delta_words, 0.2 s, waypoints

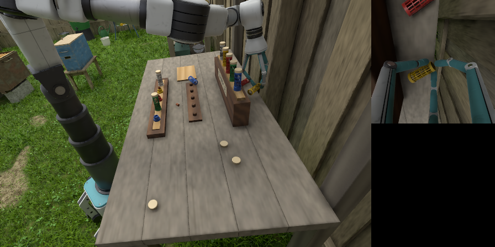R 270 454 769, 16 98 -13, 90 -20 -39, 19, tips 0 -17 199, 9 5 197, -16 11 199. Base. Camera 1316, -8 63 77, 99 12 0

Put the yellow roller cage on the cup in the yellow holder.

R left 11 up 57 near 1 tipright 3 close 15t500505498i500500500m505492497 B500500500
